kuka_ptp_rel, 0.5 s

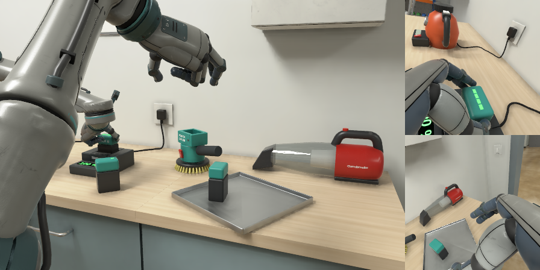R joints 105 111 128 134 65 99 -118, 384 -344 329, 56 47 -68, 64 -77 -1, 79, tips 15 1 122, 24 95 121, 6 95 123, -9 31 78, -18 32 70. L joints 119 27 55 102 21 127 -34, 606 196 102, 73 20 -65, 27 -96 1, 58, tips 15 -12 122, 23 -87 123, 6 -84 123, -8 -32 78, -18 -33 71. Torso joints 772. Camera -62 -728 359, 77 60 -22, 62 -79 0

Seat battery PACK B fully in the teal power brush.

R: GRIP(79.2)
L: PTP_REL {A1 0.15, A2 0.03, A3 0.01, A4 0.00, A5 0.08, A6 0.01, A7 -0.12}
L: GRIP(38.8)
L: SET_thumb({thumb_x 2.7, thumb_y -27.2, thumb_z -7.7})
L: SET_index({index_x -1.0, index_y 14.4, index_z 0.1})
L: SET_middle({middle_x -0.2, middle_y 17.1, middle_z -3.6})
L: SET_ring({ring_x 0.2, ring_y 1.7, ring_z -6.3})
L: SET_little({little_x 2.5, little_y 0.8, little_z -8.6})
